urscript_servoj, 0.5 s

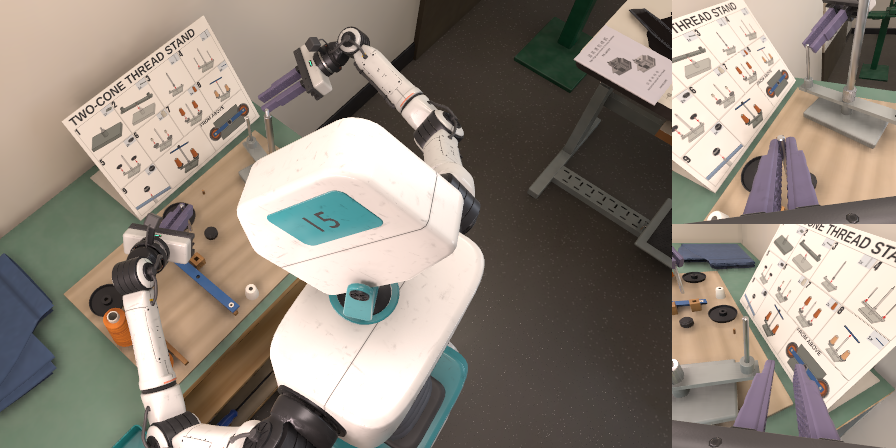R joints 32 52 -8 61 -79 74 -71, 592 -427 147, 56 63 -54, 75 -66 1, 24. L joints 39 13 -38 92 -120 61 -27, 555 -78 160, 33 -78 -53, -92 -39 0, 7. Torso joints 394. Base. Camera -78 318 1334, 25 -41 -88, -84 -54 1
servoj([0.5547, 0.9083, -0.1446, 1.0672, -1.3761, 1.2980, -1.2424]) # right
rq_move(208) # right
servoj([0.6724, 0.2325, -0.6609, 1.6047, -2.0971, 1.0687, -0.4721]) # left
rq_move(242) # left
set_torso([0.394])
set_base([0.000, 0.000, 0.0000])

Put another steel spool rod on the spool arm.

servoj([0.5541, 0.9089, -0.1442, 1.0686, -1.3758, 1.2978, -1.2415]) # right
servoj([0.6653, 0.0966, -0.7707, 1.7766, -2.3014, 1.1492, -0.2219]) # left
rq_move(255) # left
set_base([0.000, 0.000, 0.0004])
